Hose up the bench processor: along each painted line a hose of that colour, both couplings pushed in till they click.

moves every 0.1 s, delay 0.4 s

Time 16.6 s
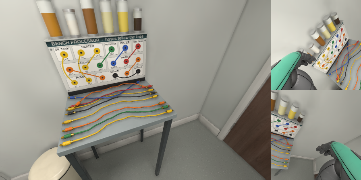C535 R541455318500600499507501600096t515488623i521606624m504606625r487607622l472604602e562474250 L431464327501600501493501400096t515512623i521394624m504394625r487393622l472396602e407483257 E504519

hold
R500497499 L500497499
R500491497e499493498 L500491497e501497505
R500484496501500500500e501486496 L500484496501500500500e501492507
R500477495e500478494 L500477496e502486505
R500474497e489476495 L500474496e507481504
R499469498e474473494 L500469498e512475503
R499473500e482474495 L500473500e509476501
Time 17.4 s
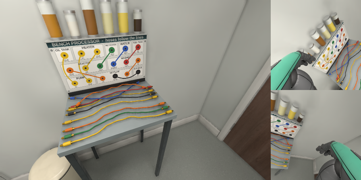C534 R541455318500600499507501600096t515488623i521606624m504606625r487607622l472604602e561474250 L431464327501600501493501400096t515512623i521394624m504394625r487393622l472396602e408485260 E504519

R499476501e484475495 L500476501500500500500e506477499
R501477501e486477495 L500478501e504478499
R500477501e483477495 L501477500e505478499
R500476501e485477495 L500476500e507476498
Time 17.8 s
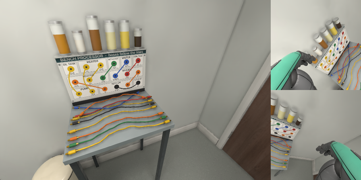C530 R542456324500600500507500600096t515488623i521606624m504606625r487607622l472604602e555478255 L431465333501600501493502400096t515512623i521394624m504394625r487393622l472396602e413490268 E504519

R500476501e490476495 L500476501e506476498
R501475501e496476495 L500476501e507475498
R501472498500500499500e499475493 L500477501e507476498
R500468494501500499500e499473491 L501477501e507476498
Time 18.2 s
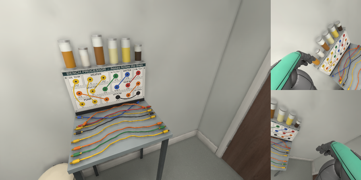C528 R542459329500600500507500600096t515488623i521606624m504606625r487607622l472604602e549479258 L432468338501600501493501400096t515512623i521394624m504394625r487393622l472396602e415491272 E504519

R499464489501500500500e499472489 L500477501e507476498
R498463487501500500500e500471488 L500477501e508476498
R499465487501500500500e500472489 L500479501500500500500e507477499
R499471490e503473492 L501482502e503482502
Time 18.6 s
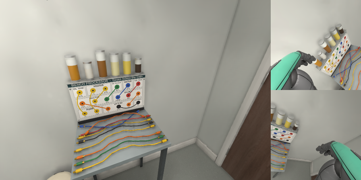C525 R542460333500600502507498600096t515488623i521606624m504606625r487607622l472604602e548480260 L432470344501600501493501400096t515512623i521394624m504394625r487393622l472396602e418493276 E504519

R500479494500500500500e508479495 L500488502e501488503
R500489498e507489498 L500495503e502495503
Re503498499 L500501502499500500500
L501500501
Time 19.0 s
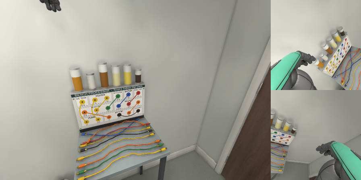C523 R542458332500600505507495600096t515488623i521606624m504606625r487607622l472604602e549480260 L433473348501600501493501400096t515512623i521394624m504394625r487393622l472396602e421496281 E504519

hold
hold
hold
L500499499 B501500501
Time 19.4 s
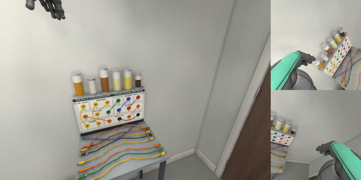C522 R542459333500600504507496600096t515488623i521606624m504606625r487607622l472604602e551481260 L433475350501600500492500400096t515512623i521394624m504394625r487393622l472396602e421498283 E504519

B504498505
B510495513
B518491523
B525488531
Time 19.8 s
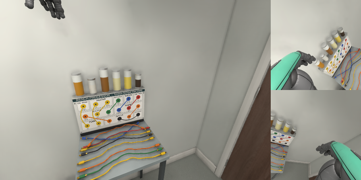C522 R542459333500600505507495600096t515488623i521606624m504606625r487607622l472604602e550481260 L433475350501600500492501400096t515512623i521394624m504394625r487393622l472396602e421497283 E504519

B530485538
B535484544
B539482549
R499500500 B541481551
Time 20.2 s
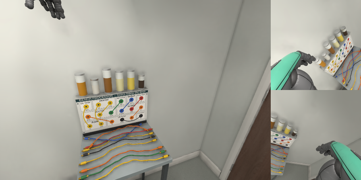C522 R542458332500600505507495600096t515488623i521606624m504606625r487607622l472604602e551481261 L433475350501600501493501400096t515512623i521394624m504394625r487393622l472396602e422497283 E504519

B542481553
B542481553
B541482551
B538482548
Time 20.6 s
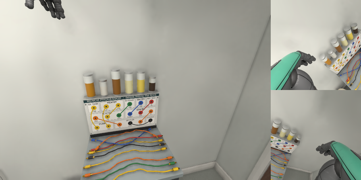C522 R542459333500600505507495600096t515488623i521606624m504606625r487607622l472604602e551481260 L433475350501600500492501400096t515512623i521394624m504394625r487393622l472396602e421497283 E504519

B534484543
B529486537
B523489529
B516492521
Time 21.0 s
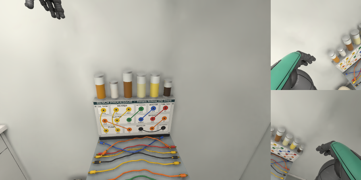C522 R542459333500600504507496600096t515488623i521606624m504606625r487607622l472604602e551480260 L433475350501600500492500400096t515512623i521394624m504394625r487393622l472396602e421497282 E504519

B509496512
hold
hold
hold
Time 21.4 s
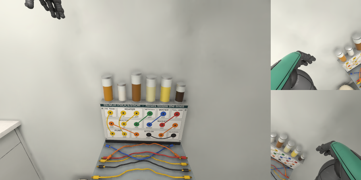C523 R542459333500600504507496600096t515488623i521606624m504606625r487607622l472604602e551480259 L433475350501600500492500400096t515512623i521394624m504394625r487393622l472396602e421497282 E504519

hold
hold
hold
hold
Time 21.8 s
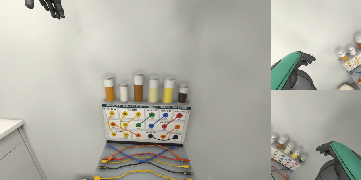C522 R542459333500600504507496600096t515488623i521606624m504606625r487607622l472604602e551481261 L433475350501600500492501400096t515512623i521394624m504394625r487393622l472396602e422497283 E504519

hold
hold
E499507
E496530
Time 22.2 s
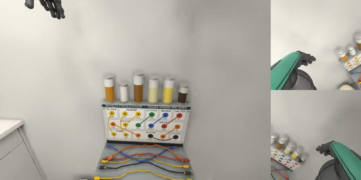C522 R542459333500600504507496600096t515488623i521606624m504606625r487607622l472604602e551480260 L433475350501600500492500400096t515512623i521394624m504394625r487393622l472396602e421497282 E504519

E493563
E489593
E487607
E488599
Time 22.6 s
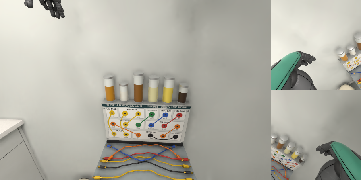C524 R542458333500600504507496600096t515488623i521606624m504606625r487607622l472604602e551480261 L432474350501600500493501400096t515512623i521394624m504394625r487393622l472396602e421497282 E504520

E492570
hold
hold
hold
